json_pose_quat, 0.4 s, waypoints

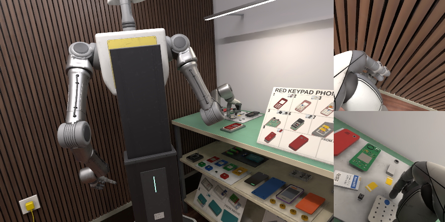R 264 -647 880, 12 4 -99, 32 -95 0, 31, tips 14 18 128, 17 84 129, 7 47 79, -10 43 71. L 168 250 623, 36 -67 -65, -63 -69 36, 104, tips 9 10 133, 25 -112 135, 6 -113 135, -11 -113 131. Base. Camera -1014 68 1319, 95 -18 -25, -22 -97 -11
{"right": {"position": [0.264, -0.647, 0.880], "rotation": [0.011, -0.985, -0.163, -0.062], "gripper": 0.031, "thumb": [0.014, 0.018, 0.128], "index": [0.017, 0.084, 0.129], "middle": [0.007, 0.047, 0.079], "ring": [-0.010, 0.043, 0.071]}, "left": {"position": [0.168, 0.250, 0.623], "rotation": [0.293, 0.871, -0.262, 0.294], "gripper": 0.104, "thumb": [0.009, 0.010, 0.133], "index": [0.025, -0.112, 0.135], "middle": [0.006, -0.113, 0.135], "ring": [-0.011, -0.113, 0.131]}, "base": [0.000, 0.000, 0.000]}

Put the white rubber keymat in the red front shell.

{"right": {"position": [0.267, -0.646, 0.869], "rotation": [0.010, -0.984, -0.163, -0.067], "gripper": 0.038, "thumb": [0.013, 0.013, 0.128], "index": [0.016, 0.088, 0.129], "middle": [0.007, 0.047, 0.080], "ring": [-0.010, 0.044, 0.072]}}
